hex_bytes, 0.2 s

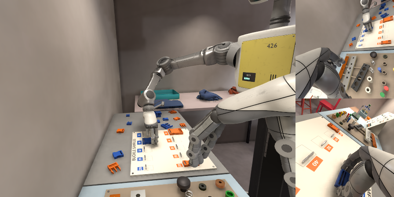R 16 400 739, 1 100 0, 7 0 -100, 42, tips 14 20 134, 25 78 135, 7 78 135, -11 47 60. L 133 158 195, 0 100 0, 74 0 -67, 104, tips 9 10 133, 25 -112 135, 6 -113 135, -11 -113 131. Base. Camera 1224, -1 23 97, 100 4 0

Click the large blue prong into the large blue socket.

7E67F97FE80080080095C7F374B81A80C85B80D7FE85E81C8008008008048047FD8008008000008008008008008008008008008008008008007FB8007FF
